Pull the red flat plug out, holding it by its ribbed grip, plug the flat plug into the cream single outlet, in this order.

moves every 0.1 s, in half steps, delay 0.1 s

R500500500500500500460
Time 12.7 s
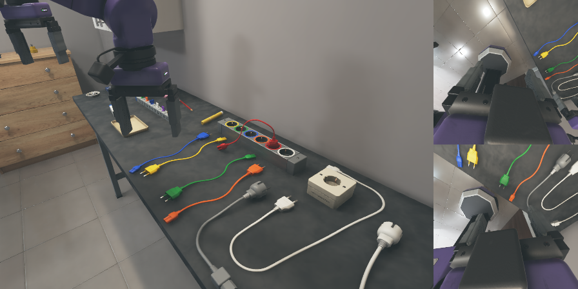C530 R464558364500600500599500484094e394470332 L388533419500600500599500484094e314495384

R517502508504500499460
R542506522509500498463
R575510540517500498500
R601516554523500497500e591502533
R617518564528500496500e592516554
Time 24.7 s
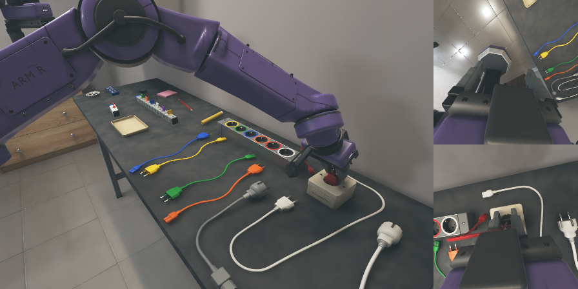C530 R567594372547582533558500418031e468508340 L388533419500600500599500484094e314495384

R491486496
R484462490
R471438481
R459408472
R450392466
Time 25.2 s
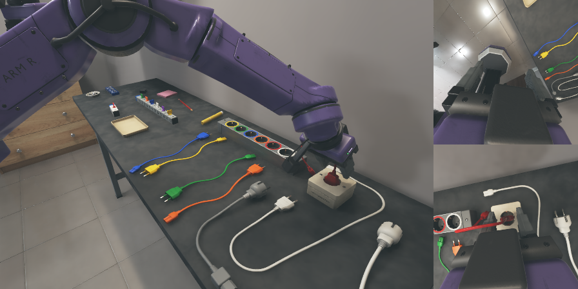C530 R565589370547582533558500418045e466503339 L388533419500600500599500484094e314495384

R450390466e437420488
R456404469e441434491
R472436479e460460497
hold
hold
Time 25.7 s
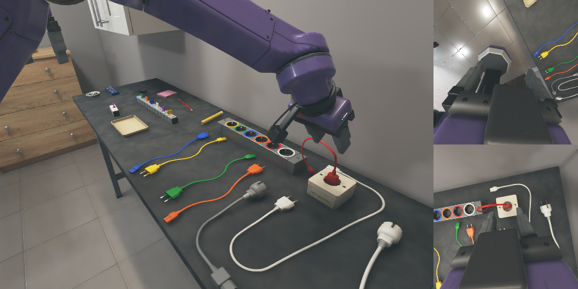C530 R555568363548582533558499418045e454487336 L388533419500600500599500484094e314495384

hold
hold
hold
hold
hold
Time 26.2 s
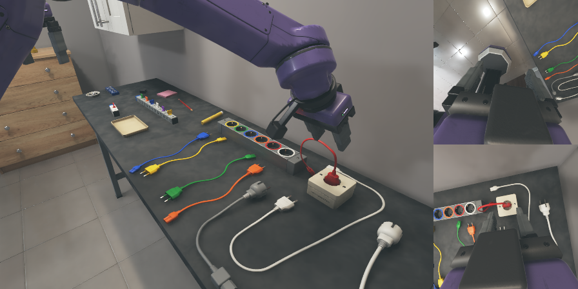C530 R555567363547582533558500418045e453486337 L388533419500600500599500484094e314495384

hold
hold
hold
hold
hold
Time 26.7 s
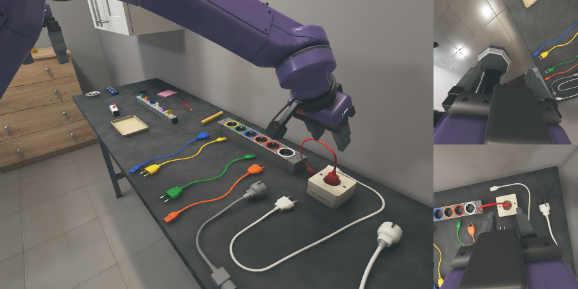C530 R555567363547582533558500418045e453487337 L388533419500600500599500484094e314495384

hold
hold
hold
hold
hold
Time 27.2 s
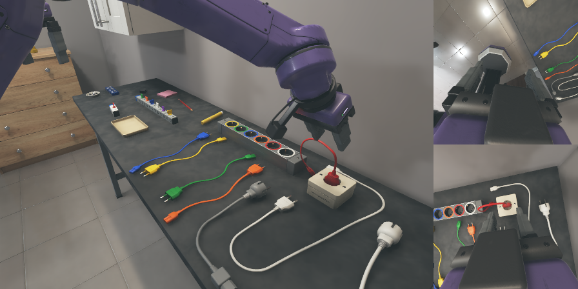C530 R555567363547582533558500418045e453487337 L388533419500600500599500484094e314495384

done
